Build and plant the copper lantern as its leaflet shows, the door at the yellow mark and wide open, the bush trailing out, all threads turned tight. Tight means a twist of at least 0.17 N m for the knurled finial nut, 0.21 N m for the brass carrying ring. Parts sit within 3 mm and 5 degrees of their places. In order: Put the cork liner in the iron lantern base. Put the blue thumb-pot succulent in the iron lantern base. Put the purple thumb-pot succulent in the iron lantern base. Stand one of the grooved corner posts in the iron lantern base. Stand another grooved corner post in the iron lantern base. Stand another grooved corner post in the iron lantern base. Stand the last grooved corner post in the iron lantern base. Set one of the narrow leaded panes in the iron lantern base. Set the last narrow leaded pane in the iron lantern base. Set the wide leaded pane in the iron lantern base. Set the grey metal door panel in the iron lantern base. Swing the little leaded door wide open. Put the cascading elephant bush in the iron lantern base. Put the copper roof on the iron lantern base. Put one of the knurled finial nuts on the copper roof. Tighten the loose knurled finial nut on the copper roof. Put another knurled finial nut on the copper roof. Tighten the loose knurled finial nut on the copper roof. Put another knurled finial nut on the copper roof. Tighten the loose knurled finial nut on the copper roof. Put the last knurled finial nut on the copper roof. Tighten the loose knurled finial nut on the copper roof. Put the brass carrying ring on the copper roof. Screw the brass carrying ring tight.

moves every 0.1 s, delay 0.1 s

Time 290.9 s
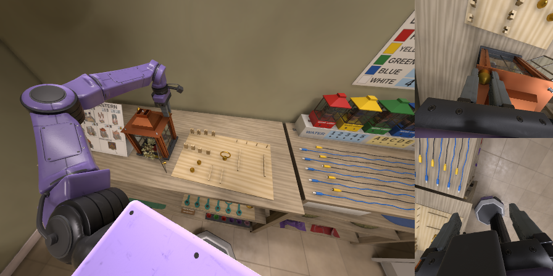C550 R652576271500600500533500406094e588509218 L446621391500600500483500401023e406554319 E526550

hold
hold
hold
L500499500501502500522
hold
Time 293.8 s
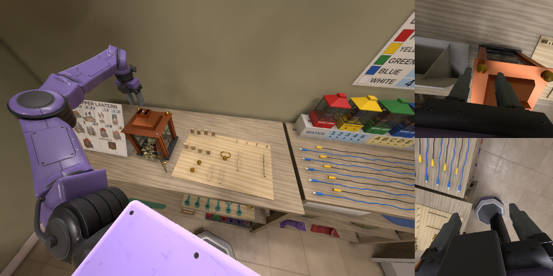C550 R652576271500600500533500406094e588509218 L408611399500600500598500479045e401556315 E526550

L500502500
hold
hold
hold
L500506500501500499493
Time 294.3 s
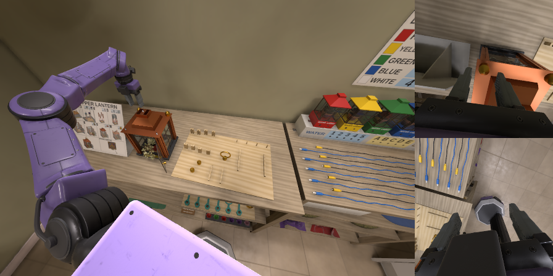C550 R652576271500600500533500406094e588509218 L407612399499600500598501480045e400556315 E526550

L500513500501499499500
L500519499
L500520500
L500517500500499500500
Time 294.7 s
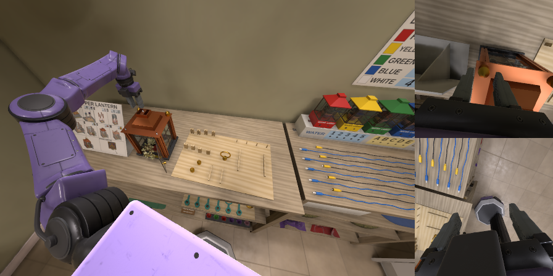C550 R652576271500600500533500406094e588509218 L407616399500600500598500481038e399558315 E526550

L501512500
L501506500
hold
hold
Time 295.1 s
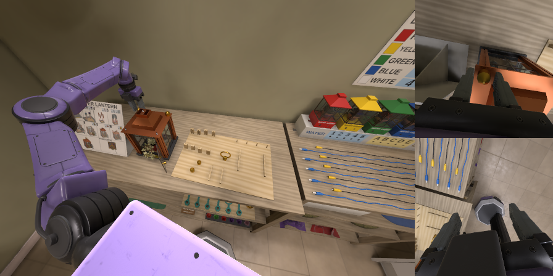C550 R652576271500600500533500406094e588509218 L407621399500600500598500482038e399559315 E526550

hold
L500500499500500500462
hold
hold
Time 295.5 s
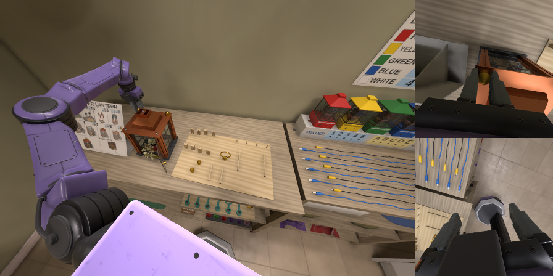C550 R652576271500600500533500406094e588509218 L407621399500600501598500482024e399559315 E526550

hold
L500500499500504500500
L500500499500511500500
L500500500500518500500
L500500500500522500500
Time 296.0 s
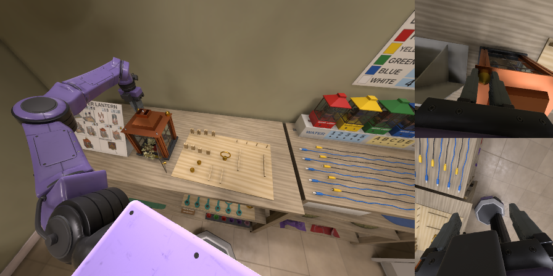C550 R652576271500600500533500406094e588509218 L407621398500600501597500477024e399559315 E526550

L500500500500521500500
L500500500500516500500
L500500500500496500500
hold
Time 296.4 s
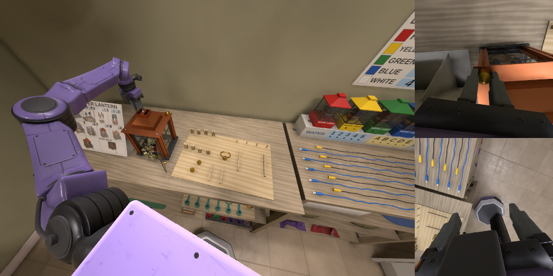C550 R652576271500600500533500406094e588509218 L407621398500600500590500456024e399559315 E526550

L500500500500491500500
hold
hold
L500500500500507500500
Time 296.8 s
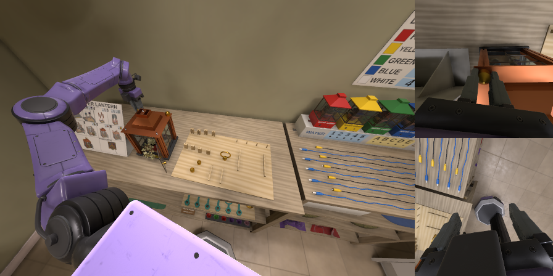C550 R652576271500600500533500406094e588509218 L407621399500600501593500463023e399559315 E526550

L500500500500515500500
L500500500500522500500
L500500500500523500500
L500500500500516500500
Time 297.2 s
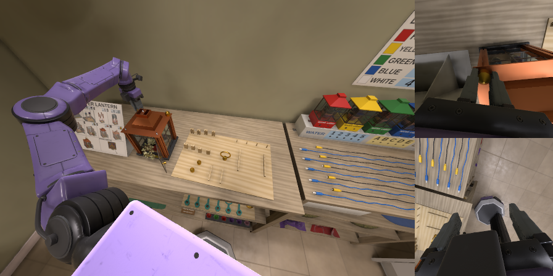C550 R652576271500600500533500406094e588509218 L407621399500600500587500451024e399559315 E526550

hold
L500500500500503500500
hold
hold
